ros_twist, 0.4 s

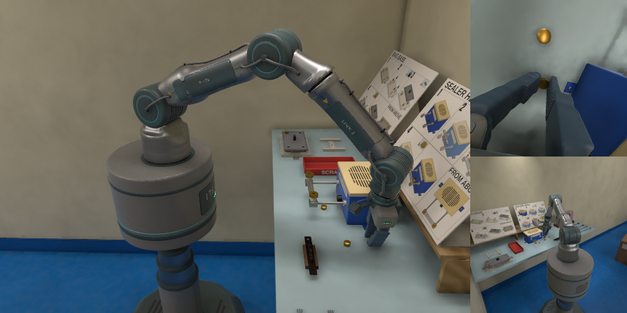R 664 -111 12, -5 23 -97, -16 96 24, 16. Base. Camera 527 -956 644, -24 87 -43, 97 25 -5

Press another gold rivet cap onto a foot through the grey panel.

twist: {linear: {x: 0.002, y: -0.001, z: 0.048}, angular: {x: 0.00, y: 0.00, z: 0.00}}
gripper: {position: 0.010}
cmd_vel: {linear: {x: 0.000, y: 0.000}, angular: {z: 0.000}}
